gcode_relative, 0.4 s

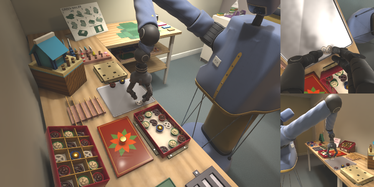R 614 -55 52, 0 0 -100, -93 37 0, 27, tips 0 -25 175, 15 24 177, -15 25 177. Base. Camera 855 598 674, -26 -71 -65, -95 31 5

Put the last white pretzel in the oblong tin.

G91 G1 X0.2 Y0.5 Z-14.9 A0.0 B0.0 C0.0 S30.6
M100 (thumb) 0.0 -8.6 3.0
M100 (index) 0.0 6.7 2.0
M100 (middle) 0.0 4.3 2.0
